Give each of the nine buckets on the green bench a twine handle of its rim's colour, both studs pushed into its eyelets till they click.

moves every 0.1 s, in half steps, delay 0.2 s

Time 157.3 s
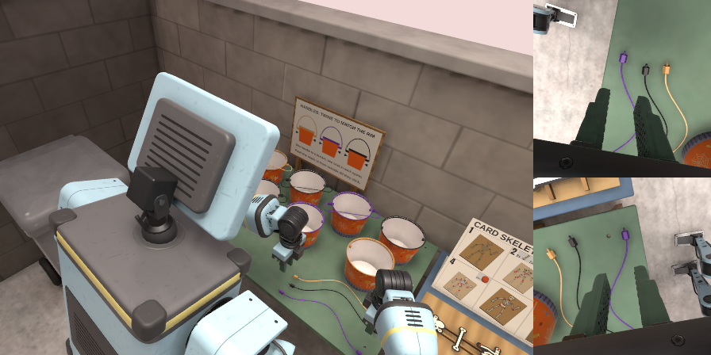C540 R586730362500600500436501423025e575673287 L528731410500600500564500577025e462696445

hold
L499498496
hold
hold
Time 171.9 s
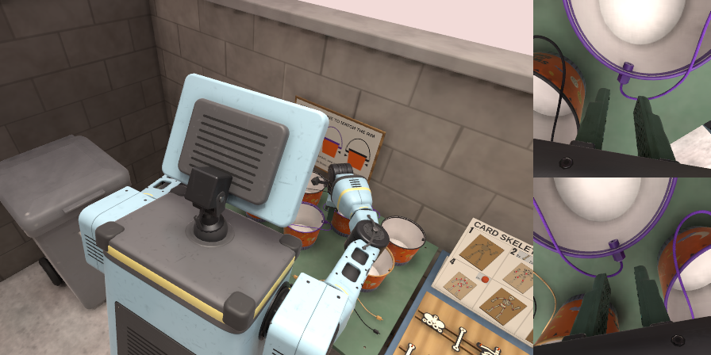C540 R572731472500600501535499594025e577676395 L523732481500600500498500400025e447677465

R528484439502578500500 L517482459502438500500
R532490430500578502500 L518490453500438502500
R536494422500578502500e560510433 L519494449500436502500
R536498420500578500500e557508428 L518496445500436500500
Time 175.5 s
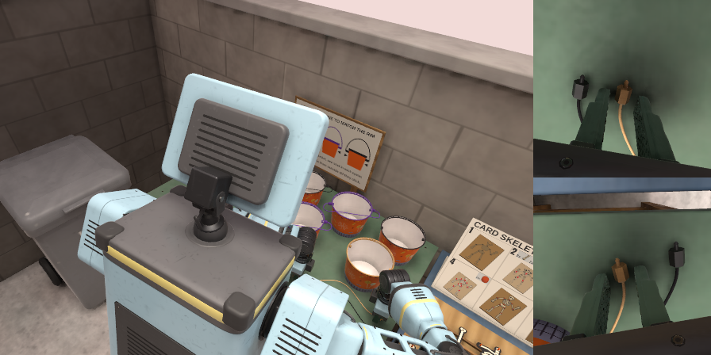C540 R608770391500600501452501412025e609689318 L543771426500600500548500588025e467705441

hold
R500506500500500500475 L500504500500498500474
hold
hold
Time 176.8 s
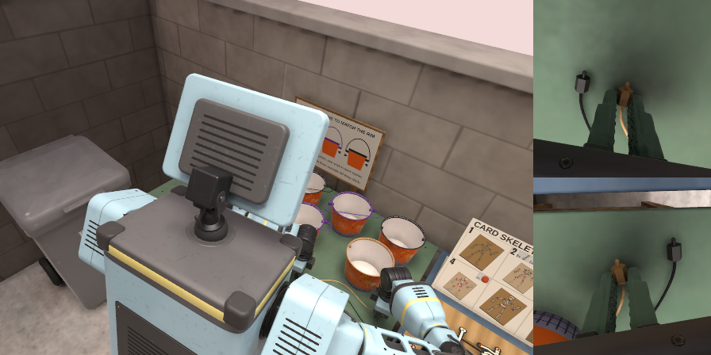C540 R608763391500600501453501412012e610686317 L543764427500600500548499588012e467703443

R498396501498466501500 L502396499500534500500e510442527
R495388503498454501500 L504388499500544500500
R493386504498446501500 L505386497500554500500
R492386506500438500500 L504386499500562502500
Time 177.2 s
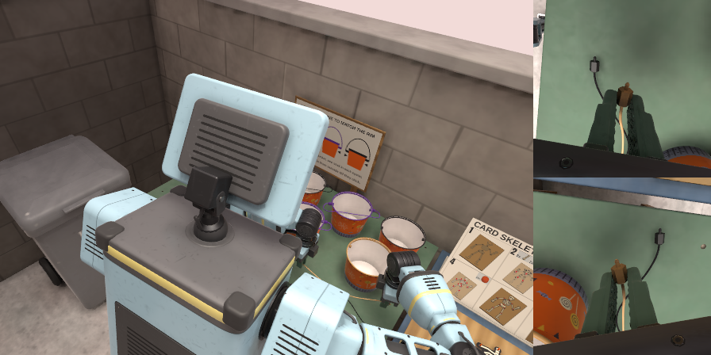C540 R607745391500600501471501404012e611681314 L543745426501600500564499577012e469695447

R491396512498432500500 L503398505500568502500
R489412520498430501500 L501412511498570500500e507426514
R486432530498428501500 L500432516498572500500e500424516
R485450535498426500500 L498448524500574500500e497444514
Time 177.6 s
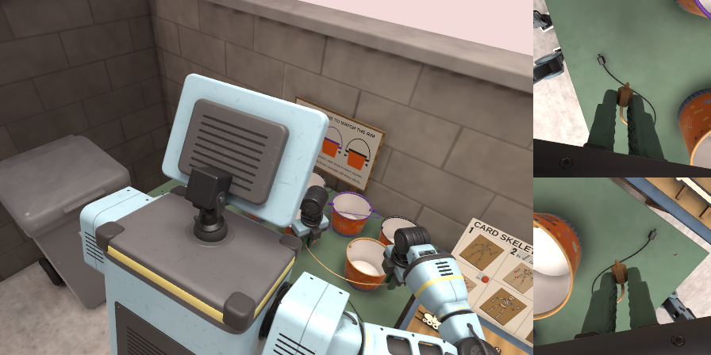C540 R605719394500600501525501403012e613674317 L544720427501600500594499533012e472678451

R482468539498426500500e504496549 L497468528500574500500e493470511
R481476543500426500500 L498478532500572500500
R481486545500428500500 L496486534500572500500
R478494546500426500500 L495494536500574500500
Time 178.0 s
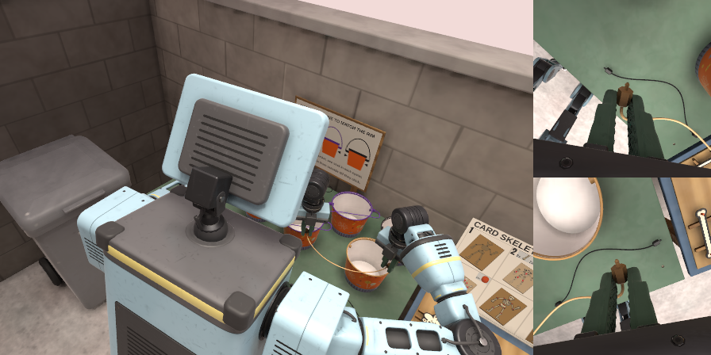C540 R601710402500600501573501431012e613673328 L544711433500600500598500479012e470669454

R480498549500426500500 L495498536500574500500
R480498547498426500500 L497498536500572500500
R479500544498426500500e495490546 L498498534500572500500
R479500544500426500500e494480542 L498500532500574500500
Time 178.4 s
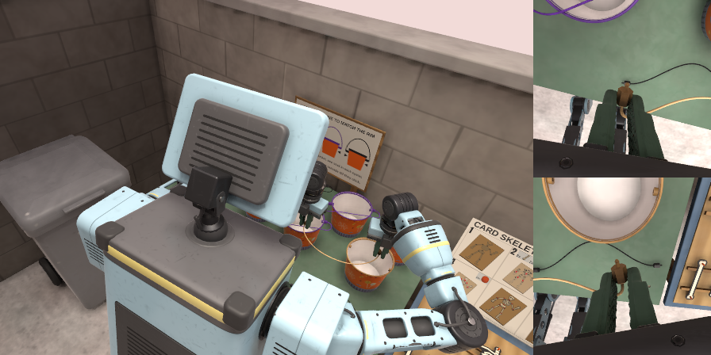C540 R597709412499600500598501480012e612675339 L543710441500600500572500431013e468668455

R479500542500426500500e492486541 L499502531500574500500
R480502540500426500500e490496541 L499502529500574500500
R480506540500426500500e489500543 L499506529500574500500
R482504541500428500500 L500504527500574500500
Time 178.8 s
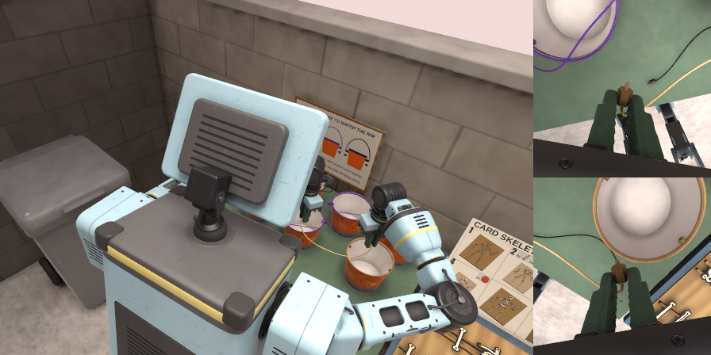C540 R592709421499600500593501535012e610672349 L542710448499600500525500403013e467666456

R482504539500430500500 L500504525498570500500
R483502533500436500500 L500502523499564498500e495492503
R485504527500446500500 L501504519500554498500
R488504522500460500500 L501502513500540500500
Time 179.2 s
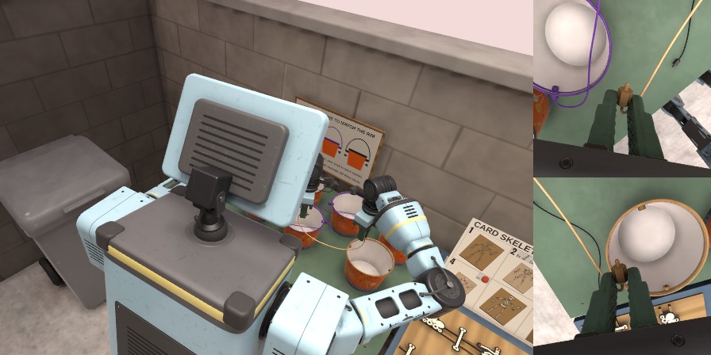C540 R588710429499600500563501577012e608672357 L542711453500600500473499404013e466666457

R493504513500474500500 L500504508500526500500
hold
hold
R500500500500500500500
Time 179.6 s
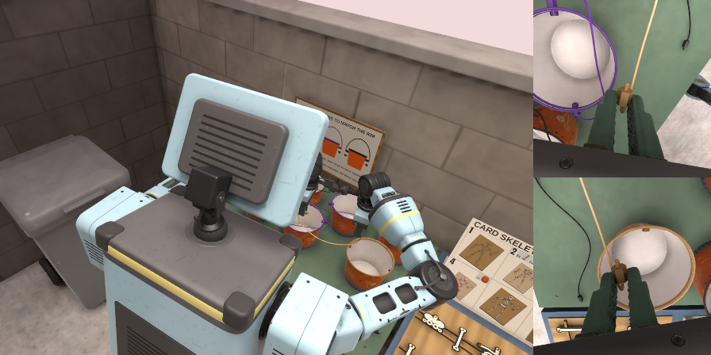C540 R586711432500600500546500589012e606672360 L542712455500600500454500411013e466665457

hold
R500500500 L500500500
hold
hold
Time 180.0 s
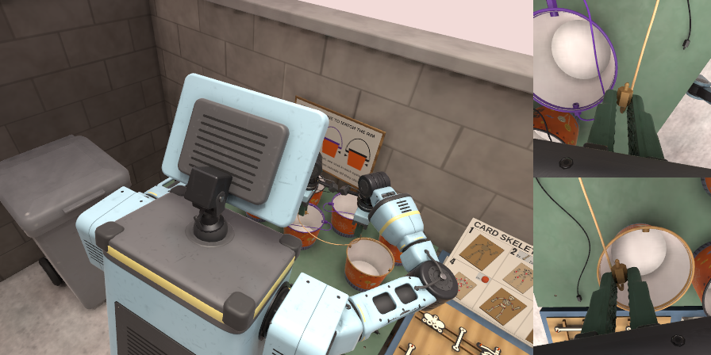C540 R586711433500600500546500589012e606672360 L542712455500600500454500411013e466665457

hold
B502498495
B509492481
B518483463
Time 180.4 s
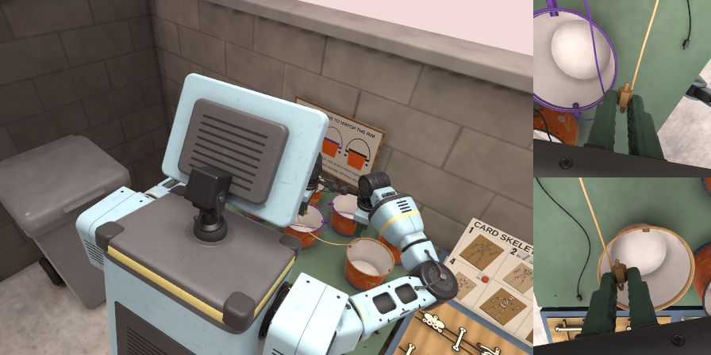C540 R587711432500600500546500589012e607672359 L543712455500600500453500411013e466665457

B525476449
B526474445
B523478452
B516485467
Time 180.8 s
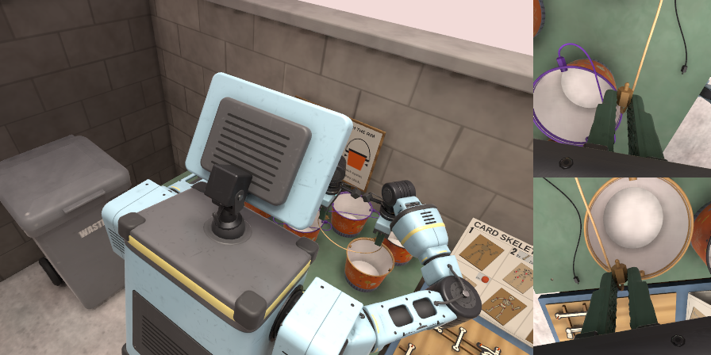C540 R610711419499600500558501582012e619672345 L570712448500600500442500419013e493665460

B507494485
hold
hold
hold
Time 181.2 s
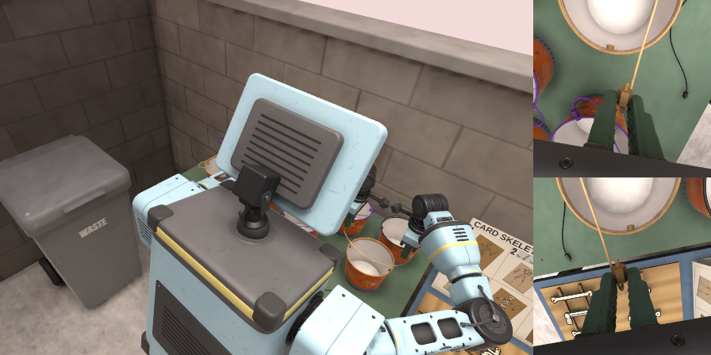C540 R620711412499600500563501578012e624672337 L581712443500600500437500422013e506665460

hold
hold
hold
hold
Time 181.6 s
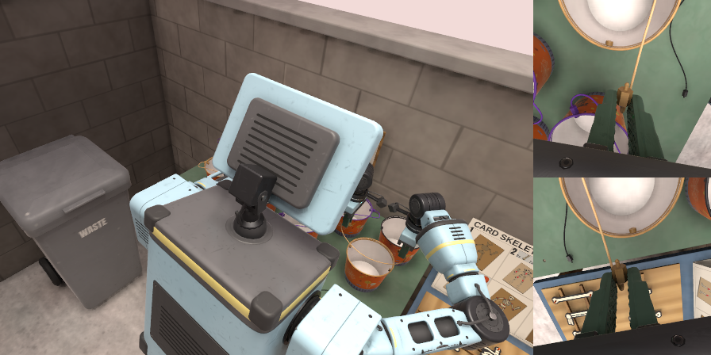C540 R619711413499600500563501578012e624672338 L580712444500600500437500422013e505665461

R504520499 L501520504
R513542497 L502542509
R521566497 L505566514500498500500
R523576498 L506576516
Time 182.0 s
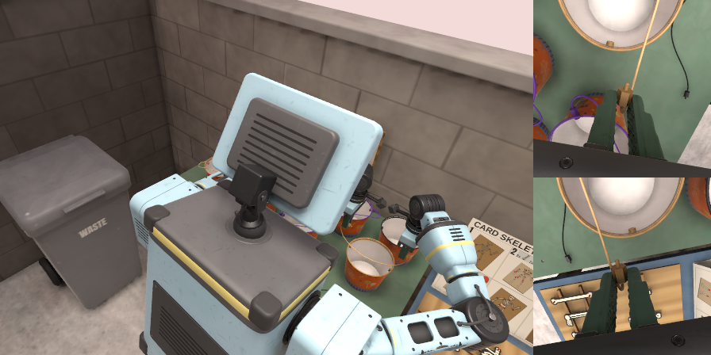C540 R620715412499600500563501578012e624674337 L580716445500600500437500422013e505668461

R519582497500498498500 L505580514
R517576498 L505576512
R510566502 L505566505
R503556505 L504556501
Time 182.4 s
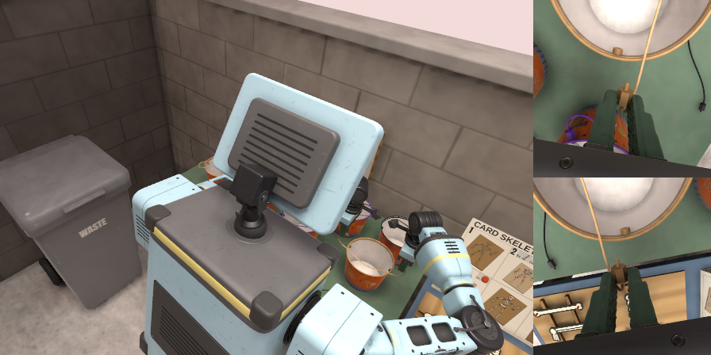C540 R624732412500600500562500578012e623681335 L581733448500600500438500422013e505677459

R501542504 L504542501
R501530502 L502530499500498500500e503508495
R500516502 L502514500
L500504500
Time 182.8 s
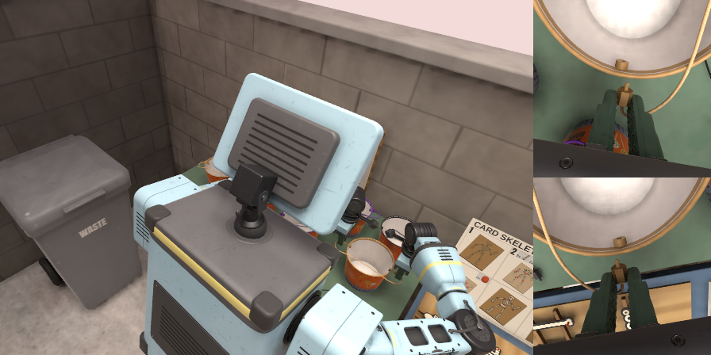C540 R625742413500600500562500578012e622685336 L582743448500600500438500422013e506681457

hold
hold
R500500506 L505500503498500500500
R501498513 L511498507
R497498514 L514498503
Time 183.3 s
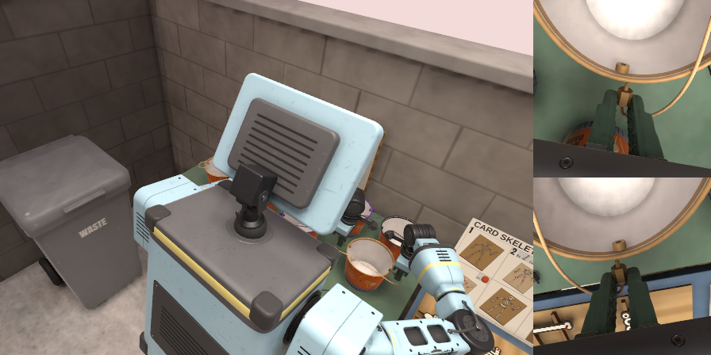C540 R625742413500600500562500578012e621685336 L582743448500600500438500421013e506681457

R494500509 L511500497
R495502503 L507502496
R498502501 L503504497
R497504503
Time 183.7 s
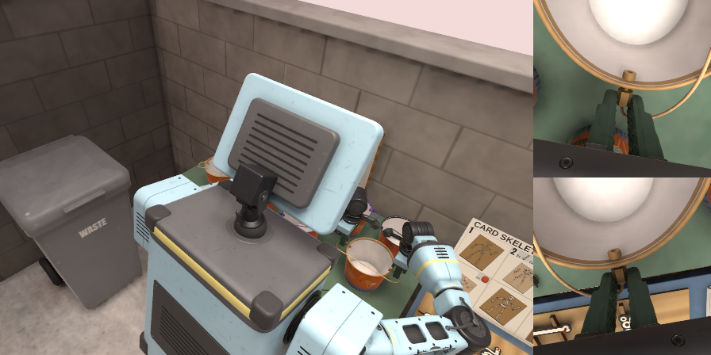C540 R624742415500600500562500578012e621686338 L584743448500600499438500421013e508681455

R497504503 L503502497
hold
hold
hold
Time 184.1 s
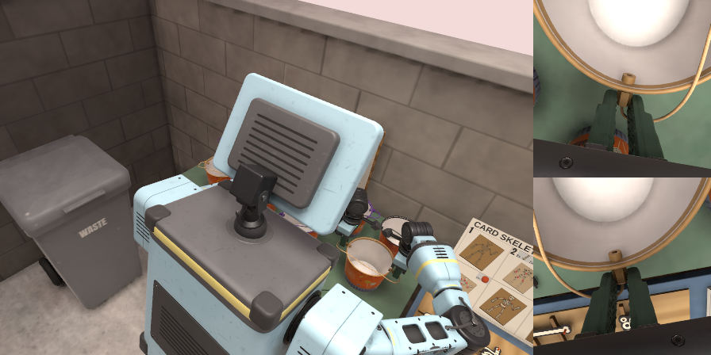C540 R624743415500600500562500578012e621686339 L585744448500600500438500421013e508681455

R492500506 L508500494
R487500509500500500500e500494510 L513500491
R484500513 L516500487
R484500513 L516500487
R487500511 L511500488
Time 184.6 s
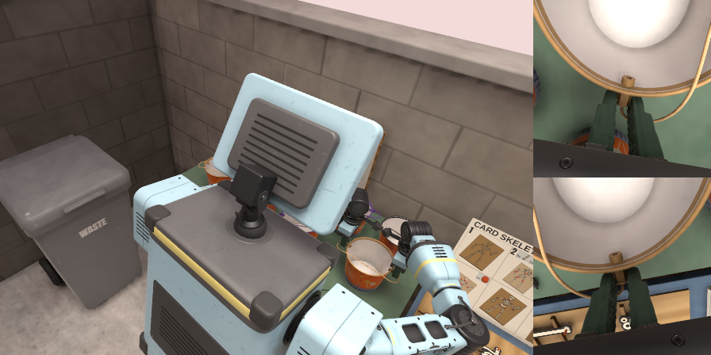C540 R623743416501600499563500578012e621685340 L586744448499600500438500421012e510681453

R489498510 L509500488
R495498505 L502500492
R502498499 L496500499
L496498501
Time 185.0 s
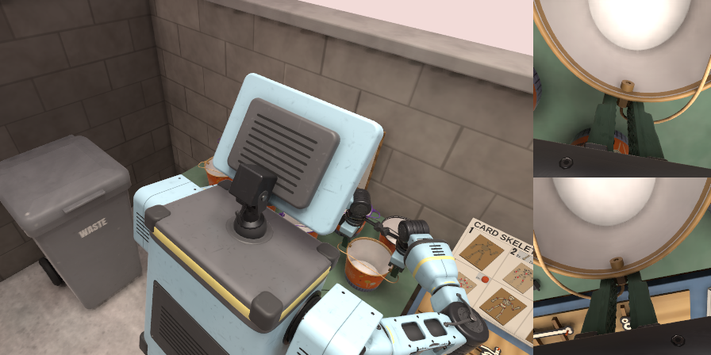C540 R623743416502600498563500578012e621685340 L586744448499600501439500421013e510681452

hold
hold
hold
R503500497500500500515 L497502503500500500515
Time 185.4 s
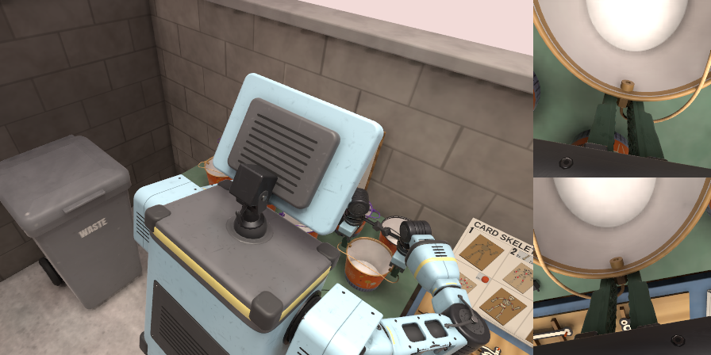C540 R623743416500600500562500578012e621685339 L586743447500600499438500422012e509681454

R503500497498500500513 L497502503500500500513
hold
R500500502500500500500
R502494500 L500492500
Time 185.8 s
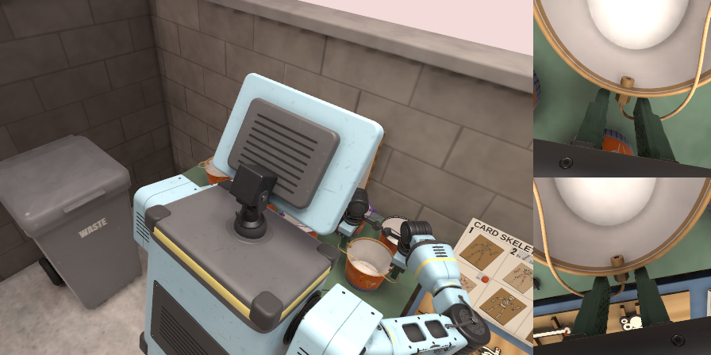C540 R623743416500600499562500578025e621685339 L585744448501600499438500421025e509681454

R502480499 L498480501
R502466499500504500500 L498466501500496500500
R500458498500508500500 L498458501500492500500
R500454498500524500500 L498454500501478502500
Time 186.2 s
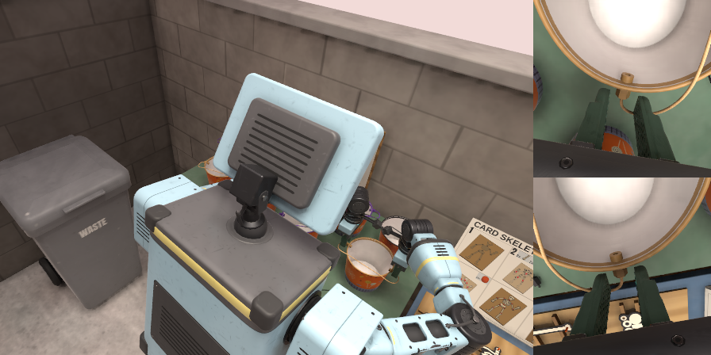C540 R623740416500600500562500578025e621684339 L585741448500600499438500421025e508680455

R500450498500544500500 L500452498501458502500
R500458490500560500500 L498458493500442500500e499478506
R501470478502570500500 L493470488500434500500e494484509
R502480466502576499500 L488478483500430500500
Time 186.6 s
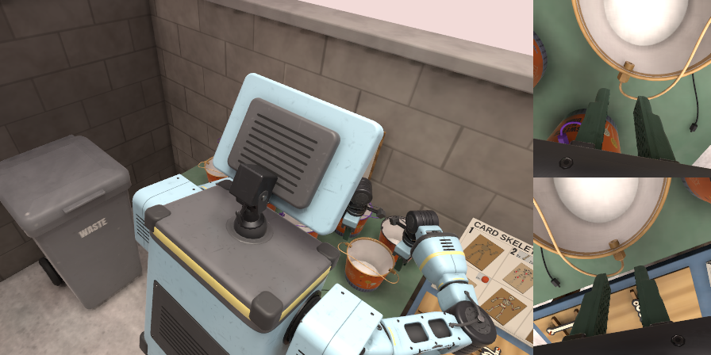C540 R623729415500600500583500556025e622680338 L585730447500600500464500407025e508675456

R504488460500576500500 L487488476500428502500
R505492456500576500500e508496459 L485492476500426502500
R505496456502576500500 L486496474500426500500
R503498455502576500500 L486498474502426500500
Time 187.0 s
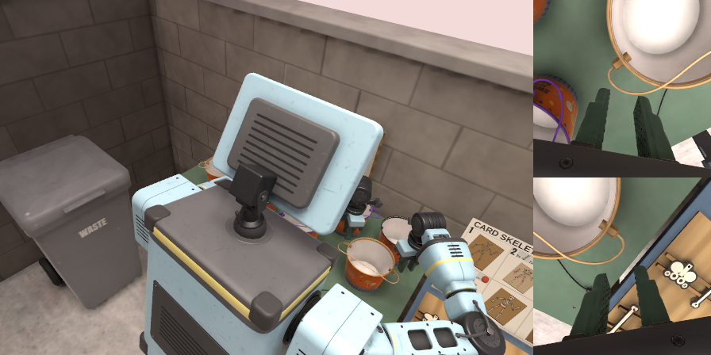C540 R624725408500600500600500509025e623680333 L583727443500600500510500400025e507674458

R503498453500576500500 L486498474501426502500
R503500455500576500500 L485500476500428502500e495506503
R502502457502576500500 L487502478500428500500e495506503
R502504459502578500500 L489504479500426500500e496510501
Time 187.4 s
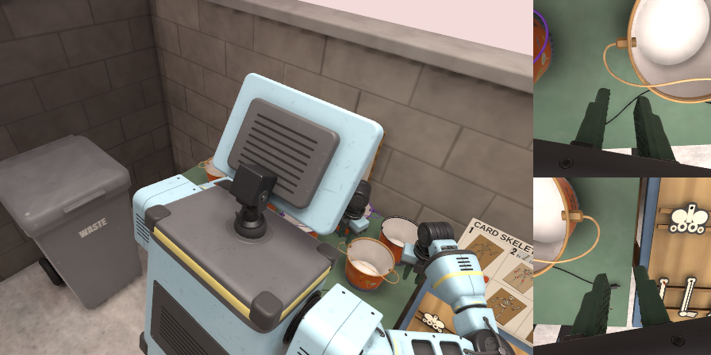C540 R625725398500600500589500454025e624680323 L580726438500600500561500421025e506677459

R504504460500578500500 L489504479500426500500
R503508462500576500500 L488506481500426500500
R503506464502576500500 L488506481500426500500
R503510464500576500500e497494462 L490510481500428500500
